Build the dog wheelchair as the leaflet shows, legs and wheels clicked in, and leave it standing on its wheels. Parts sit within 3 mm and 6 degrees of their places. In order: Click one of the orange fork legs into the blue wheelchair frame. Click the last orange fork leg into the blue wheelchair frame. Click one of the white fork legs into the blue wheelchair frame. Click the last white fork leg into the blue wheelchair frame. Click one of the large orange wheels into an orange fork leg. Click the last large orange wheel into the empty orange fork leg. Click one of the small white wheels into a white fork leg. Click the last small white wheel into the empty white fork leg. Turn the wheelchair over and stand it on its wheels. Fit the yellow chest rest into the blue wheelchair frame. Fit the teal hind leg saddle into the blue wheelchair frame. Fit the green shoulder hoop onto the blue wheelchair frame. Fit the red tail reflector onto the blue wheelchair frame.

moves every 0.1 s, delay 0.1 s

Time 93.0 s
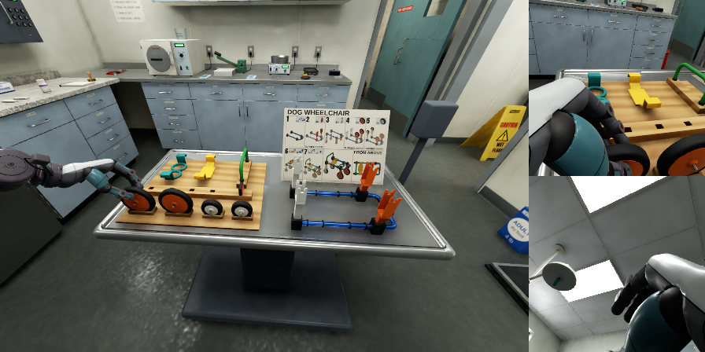C536 R648553326422486561517401499050t522523653i530593655m506593655e615642233 L397604369562579501496504400017t522461653i534423654m509424655e331549234 E503536

Lt500500499i500502500m500500499
Lt502481494i498507497m500508496
Lt504464485i497515494m499516492
Lt506454478i496521491m498521489
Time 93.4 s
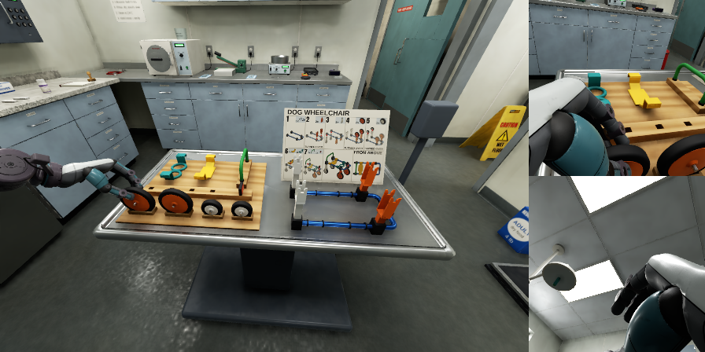C536 R648553326422486561517401499050t522523653i530593655m506593655e615642233 L397604369562579501496504400014t522460653i534426654m509425654e331549234 E503536

L500498500t506453476i496523490m498523488
L500489500
L500478500t507455477
L500469500t505457479i497521491m495522489
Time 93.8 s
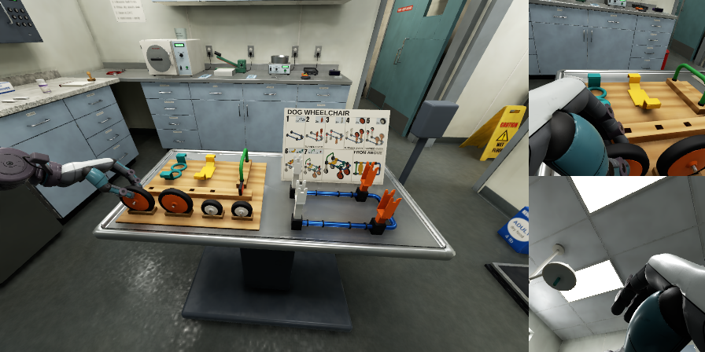C536 R648553326422486561517401499050t522523653i530593655m506593655e615642233 L397602369562579500496504400011t522457653i533426654m512426654e331549233 E503536

L500464499t504460481i497520492m495520490
L500455500t504463483i497519493m496519491
L500448500t505464484i497518493m498519491
Re500500501 L500445500t504465485i497517493m497518491e500491503
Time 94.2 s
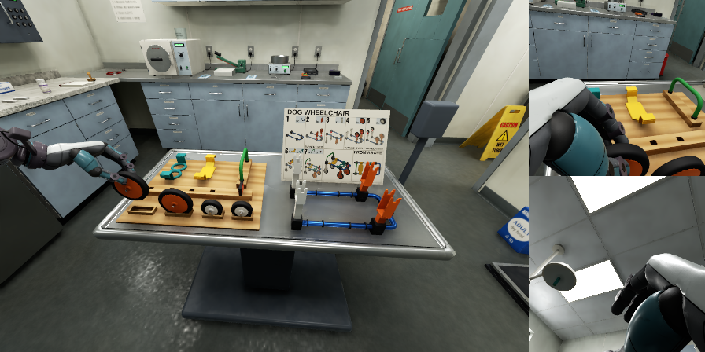C536 R648553326422486561517401499050t522523653i530593655m506593655e615642233 L397587369562579501496504400011t522458653i534426654m511426654e331547233 E503536

L503446500t504467486i497516494m498518492
L512443502m498517492
L523450502t504468487m498517492
L537469504
